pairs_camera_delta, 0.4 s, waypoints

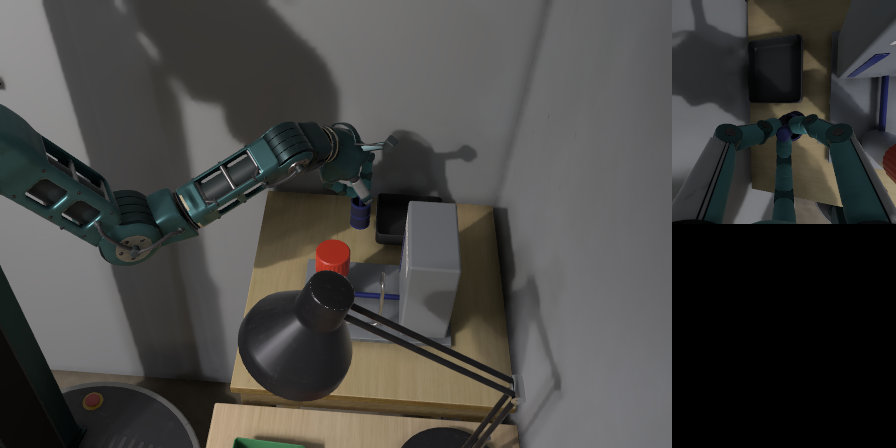R 46 -61 1287, 36 48 80, -53 81 -25, 11, tips 0 -12 152, 13 7 152, -13 7 152. Base. Camera 1804, 3 -69 -72

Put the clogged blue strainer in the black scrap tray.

position x=+74 y=-23 z=+17 rotation rx=-0.3 ry=-0.2 rz=+1.0 grip=-11 thumb thumb_x=+0 thumb_y=+11 thumb_z=-5 index index_x=-15 index_y=-8 index_z=-9 middle middle_x=+15 middle_y=-8 middle_z=-9
